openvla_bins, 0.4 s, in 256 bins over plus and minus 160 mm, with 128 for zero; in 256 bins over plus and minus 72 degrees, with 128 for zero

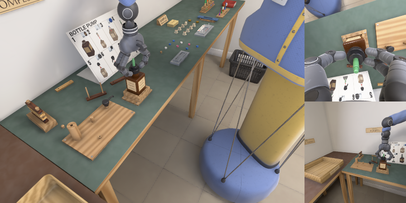R -80 -142 875, 3 72 70, -76 47 -45, 48, tips 0 -36 159, 15 35 161, -15 35 160. Base. Camera 651, -3 -72 -69

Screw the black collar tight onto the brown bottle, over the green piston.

126 127 128 126 81 81 81 128 128 128 128 128 128 128 128 128 128 128 128
